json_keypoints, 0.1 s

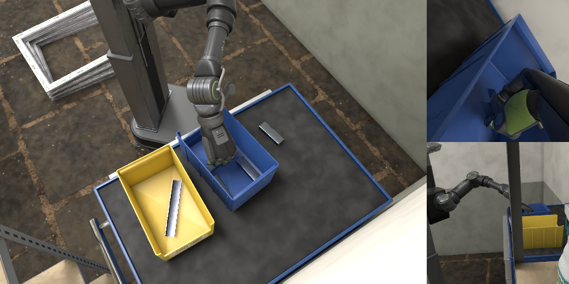R 394 -535 53, -15 -10 -98, 72 -70 -4, 12, tips 16 29 113, 19 66 113, 7 50 61, -12 48 55, -26 46 51. Camera 473 -899 908, -12 43 -90, 97 24 -1
{"arm": {"points": [412.0, -522.9, 171.1, 382.1, -523.3, 53.7, 405.3, -545.8, 52.4], "thumb": [16.3, 29.4, 113.2], "index": [18.7, 65.5, 112.7], "middle": [6.6, 50.3, 61.3], "ring": [-12.2, 47.9, 55.3], "little": [-26.1, 46.0, 50.8]}}

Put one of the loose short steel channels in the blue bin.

{"arm": {"points": [416.8, -516.8, 158.1, 391.3, -521.6, 40.5, 405.7, -535.5, 39.7], "thumb": [17.8, 40.4, 110.4], "index": [19.6, 56.3, 110.8], "middle": [6.6, 50.3, 61.2], "ring": [-12.3, 47.2, 55.4], "little": [-25.9, 46.0, 50.8]}}
